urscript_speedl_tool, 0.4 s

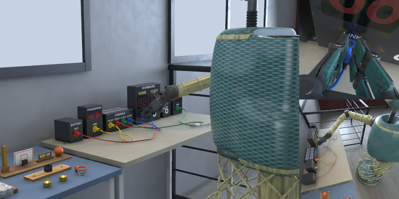R -17 445 2320, -61 61 50, 63 0 77, 14. Base. Camera 515, 0 15 99, 100 0 0

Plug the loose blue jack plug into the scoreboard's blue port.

speedl(in_tool([-0.003, 0.001, -0.004, -0.01, -0.01, -0.01]), a=5)
rq_move(201)
set_base([0.000, 0.000, 0.000])
